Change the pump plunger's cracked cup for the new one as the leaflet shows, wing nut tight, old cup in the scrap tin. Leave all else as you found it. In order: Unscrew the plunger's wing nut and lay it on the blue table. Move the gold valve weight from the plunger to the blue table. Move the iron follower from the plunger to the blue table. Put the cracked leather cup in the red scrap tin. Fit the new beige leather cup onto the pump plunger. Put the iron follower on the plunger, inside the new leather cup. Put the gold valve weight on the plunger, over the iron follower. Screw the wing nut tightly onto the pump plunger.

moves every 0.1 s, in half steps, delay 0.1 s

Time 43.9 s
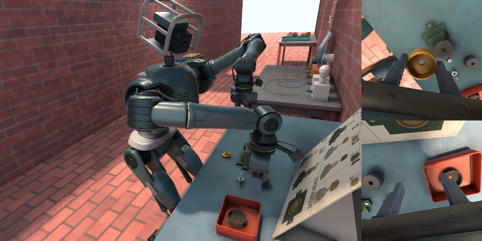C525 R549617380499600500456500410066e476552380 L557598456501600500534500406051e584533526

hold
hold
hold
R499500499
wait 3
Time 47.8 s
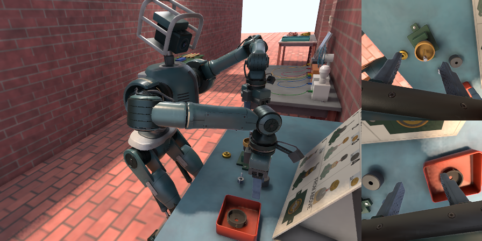C525 R549617380499600500456500410066e476552380 L566593449501600500534500406069e583535521

R527506554 L551500587e529504591
R532510566 L551500587e523506591
R536512576 L551500587e517510591
R536512576 L549500585e512514591
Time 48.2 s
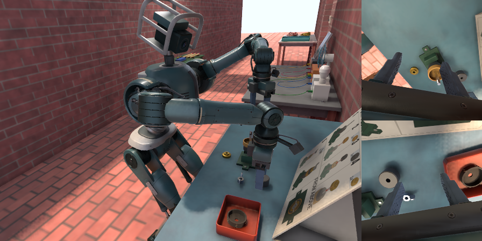C525 R556619393499600500456499410066e482551382 L578592469501600500534500406069e589535541

R535510569 L549500585e506518589
R528508558 L549500585e500520589
R520506540 L549500585e496522588
R511504524 L548500584e493524582
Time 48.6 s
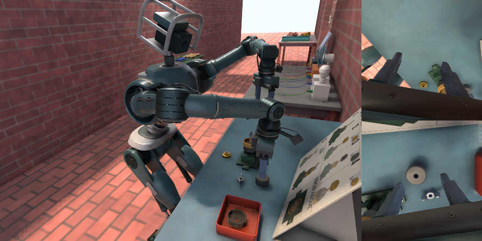C525 R563621407499600500456499410066e492550386 L589592488500600500534500406069e590539561

L545500579e489526574
L539500565e487520559
L526500545
L514500526
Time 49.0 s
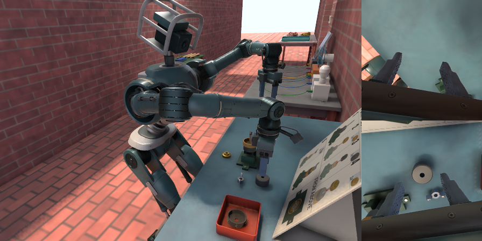C525 R564622409499600500456499410066e494550387 L598592504500600500534500406069e588544577

hold
L501500501499500499500
hold
hold
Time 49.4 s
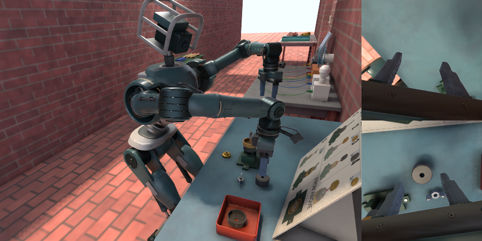C525 R564622409499600500456500410066e494550387 L599593506500600500534500406069e588545581

R500510500
R497524500
R497538500
R497544500
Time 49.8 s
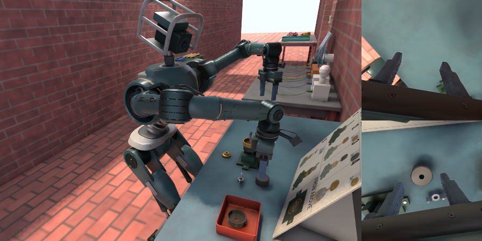C525 R563624409499600500456499410066e494551387 L599592506501600500534499406069e587545581

R499538499
R500528500
R500516500
hold
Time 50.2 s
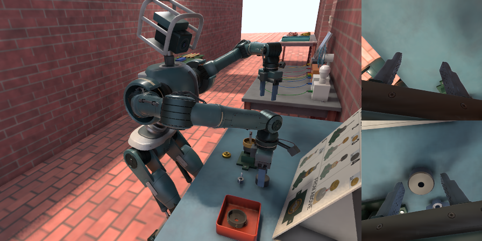C525 R563633409499600500456499410066e495555386 L599592506501600500534499406069e588545581

hold
hold
R500498500500500500460
R500500500500500500460
R500500500500500500460
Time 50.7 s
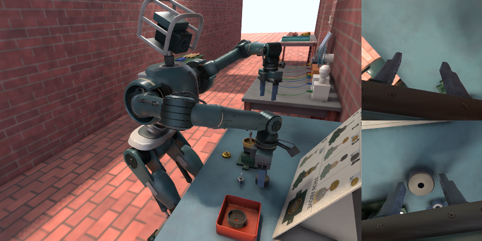C525 R563633409499600500456499410057e496556386 L599592506501600500534499406069e587545581

R500500500500500500460
R500500500500500500460
R500500500500500500490
R500492500500500500490
R500478500500500500490
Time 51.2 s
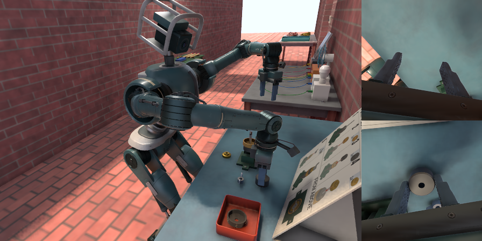C525 R563633409499600500456500410045e496556386 L599592506501600500534499406069e587545581

R501454501
R500428500e490464505
R500412500e488456508
R500404500e489460509 L500500500
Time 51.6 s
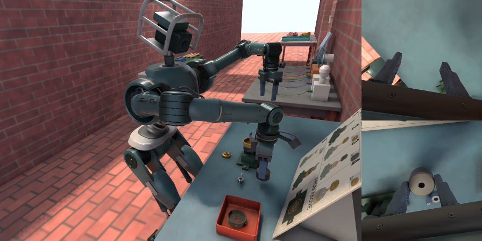C525 R563623409499600500456500410045e494551386 L599592506501600500534499406069e587545581

R502402504e491462510
R501402511e495460514
R497418533e502462518
R496446564e511468521
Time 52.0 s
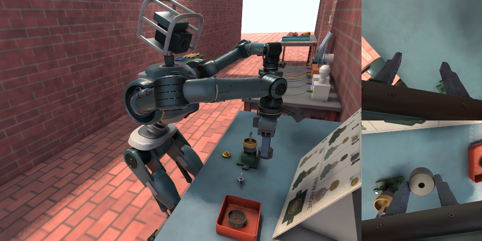C525 R563602410499600500456500410045e492542389 L599592506501600500534499406069e588545581

R496474588e521474524
R495490598501500501500e527480527
R495498595e528482528
R494500589e527484530
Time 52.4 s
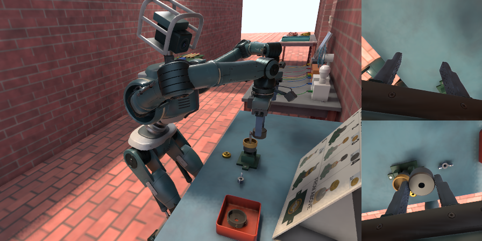C525 R562595427499600500456499410045e496536394 L599592506501600500534499406069e588545581

R495504571
R497512545
R498512523
R499506507
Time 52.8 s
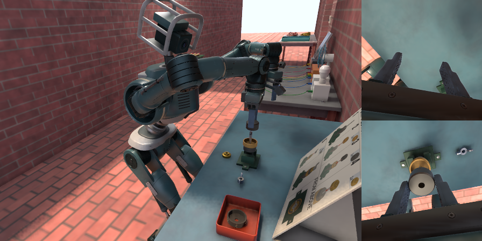C525 R561596443499600500456499410045e501534399 L599592506501600500534499406069e588545581

hold
hold
R500506500
R499514499
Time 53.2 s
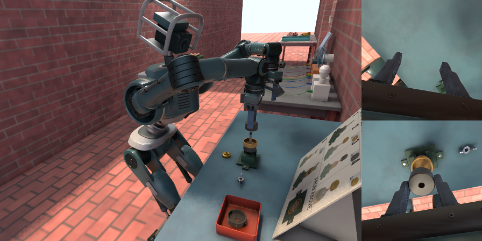C525 R561597444499600500456500410045e502534400 L599592506501600500534499406069e588545581

R499518499
R499520499
R500530500
R500542500
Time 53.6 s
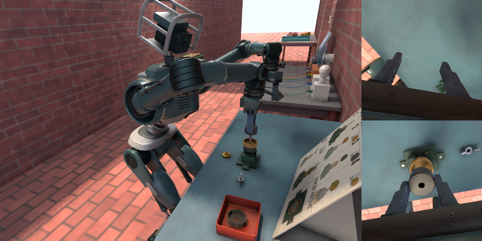C525 R561602443499600500456500410045e502536399 L599592506501600500534499406069e588545581

R500548500
R499546501e507512498
R499534501
R500520500
